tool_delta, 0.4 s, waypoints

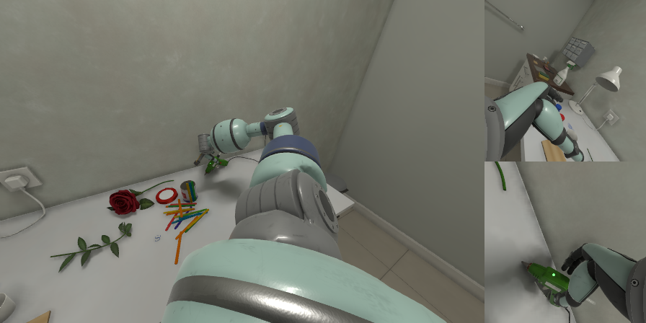R -151 476 725, 40 83 38, -69 0 73, 48, tips 15 16 125, 23 78 126, 6 78 125, -10 40 66. L -447 340 -55, -33 30 89, 94 7 33, 72, tips 15 12 123, 15 -105 124, 6 -44 74, -10 -40 66. Camera 552, 1 56 83, 100 -1 0

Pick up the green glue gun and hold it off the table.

R500500509500500500501t500499500i500500500m500500500r501500500 L500500500500500500499t500500500i500500500m500500501r500500500
